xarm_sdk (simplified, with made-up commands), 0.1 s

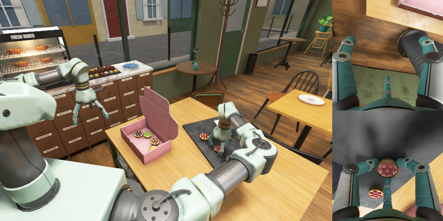R 574 -427 29, 0 0 -100, -53 85 0, 48, tips 0 -32 146, 27 16 146, -29 17 147. L 514 229 210, 0 0 -100, 0 -100 0, 142, tips 0 82 147, 71 -41 147, -71 -41 147. Base. Camera -113 -267 687, 83 15 -54, 17 -98 0
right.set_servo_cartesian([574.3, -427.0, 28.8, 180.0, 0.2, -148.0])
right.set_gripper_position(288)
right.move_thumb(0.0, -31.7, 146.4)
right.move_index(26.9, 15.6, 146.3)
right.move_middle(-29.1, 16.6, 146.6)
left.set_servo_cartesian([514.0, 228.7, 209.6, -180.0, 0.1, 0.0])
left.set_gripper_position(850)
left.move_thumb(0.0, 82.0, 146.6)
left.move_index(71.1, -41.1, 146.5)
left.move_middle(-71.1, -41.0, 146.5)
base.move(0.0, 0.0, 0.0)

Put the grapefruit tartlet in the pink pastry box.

right.set_servo_cartesian([574.5, -426.1, 30.1, 180.0, 0.1, -148.0])
right.set_gripper_position(194)
right.move_thumb(0.0, -26.5, 144.9)
right.move_index(21.8, 11.9, 144.5)
right.move_middle(-21.5, 11.9, 143.9)
left.set_servo_cartesian([514.3, 228.8, 209.4, -180.0, 0.1, 0.0])
